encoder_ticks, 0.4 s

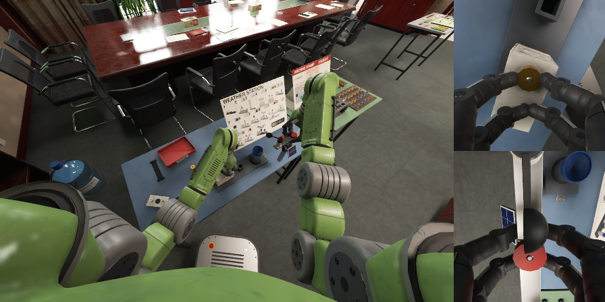R joints 6 12 82 19 119 149 75, 575 -246 273, 0 0 -100, 78 63 0, 16, tips 18 -16 145, 18 17 145, -18 17 145, -18 -16 145. L joints -22 -21 74 51 133 131 -148, 456 47 117, 0 0 -100, -54 -84 0, 19, tips 18 17 146, 18 -18 146, -18 -6 142, -18 6 142. Torso joints 752. Base. Camera 106 6 808, 56 6 -83, 10 -99 0
2112,2180,2980,2270,3406,3740,2897,16,18,-16,145,18,17,145,-18,17,145,-18,-16,145,1800,1808,2896,2626,3558,3534,361,19,18,17,146,18,-18,146,-18,-6,142,-18,6,142,752,0,0,2048

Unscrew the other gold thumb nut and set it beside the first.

2111,2181,2983,2268,3405,3742,2896,2,18,22,122,19,-37,97,-18,-36,100,-18,35,104,1772,1871,2783,2711,3508,3603,977,5,18,0,139,18,6,136,-18,6,137,-18,-6,137,753,0,0,2048
